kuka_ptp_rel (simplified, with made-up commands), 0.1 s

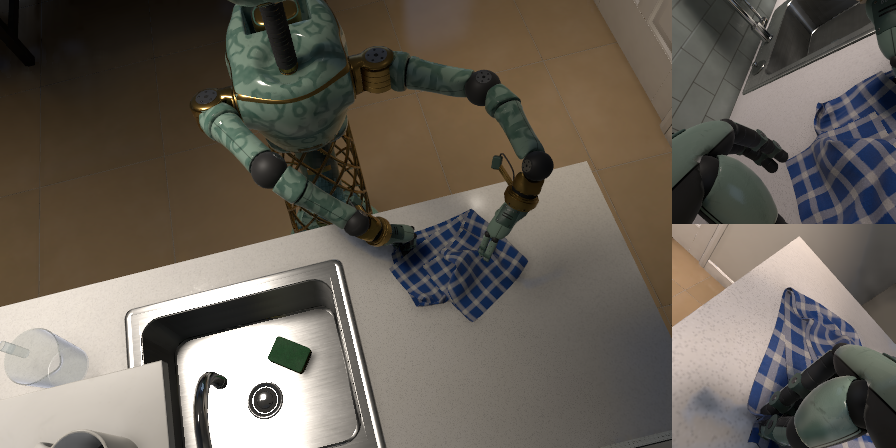R joints 105 -23 36 63 -1 -21 -55, 378 155 923, 0 -2 -100, 14 99 -2, 0, tips 12 32 105, 18 41 105, 3 39 104. L joints 100 62 83 59 -59 -71 -54, 463 336 1041, -1 1 -100, -68 73 2, 70, tips 12 2 104, 18 -80 105, 3 -81 105. Torso joints 749. Camera 874 36 2182, -42 -1 -91, 21 97 -11

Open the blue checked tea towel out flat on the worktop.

R: PTP_REL {A1 0.23, A2 -0.02, A3 0.06, A4 0.11, A5 0.04, A6 -0.05, A7 0.09}
R: GRIP(0.2)
R: SET_middle({middle_x -0.1, middle_y -0.5, middle_z 1.2})
L: GRIP(70.3)
